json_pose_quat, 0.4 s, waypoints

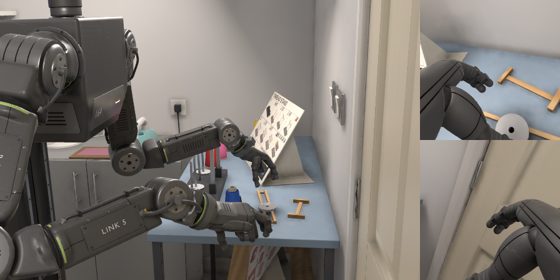R 410 -112 1034, 21 42 -88, 92 22 32, 68, tips 12 -1 105, 20 80 105, 5 80 105, -8 34 55, -18 33 50. L 442 438 955, 27 -20 -94, -59 -81 0, 72, tips 12 3 104, 20 -82 106, 6 -82 105, -8 -34 55, -18 -33 50. Base. Camera 465 -953 1449, -13 96 -25, 99 13 -3
{"right": {"position": [0.410, -0.112, 1.034], "rotation": [0.043, -0.579, -0.779, -0.238], "gripper": 0.068, "thumb": [0.012, -0.001, 0.105], "index": [0.020, 0.080, 0.105], "middle": [0.005, 0.080, 0.105], "ring": [-0.008, 0.034, 0.055], "little": [-0.018, 0.033, 0.050]}, "left": {"position": [0.442, 0.438, 0.955], "rotation": [0.055, 0.936, -0.307, 0.164], "gripper": 0.072, "thumb": [0.012, 0.003, 0.104], "index": [0.020, -0.082, 0.106], "middle": [0.006, -0.082, 0.105], "ring": [-0.008, -0.034, 0.055], "little": [-0.018, -0.033, 0.050]}, "base": [0.000, 0.000, 0.000]}

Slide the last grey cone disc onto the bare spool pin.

{"right": {"gripper": 0.069, "middle": [0.005, 0.081, 0.105], "little": [-0.017, 0.033, 0.050]}, "left": {"position": [0.444, 0.436, 0.895], "rotation": [0.054, 0.934, -0.311, 0.165], "index": [0.020, -0.081, 0.105], "middle": [0.005, -0.082, 0.105]}}
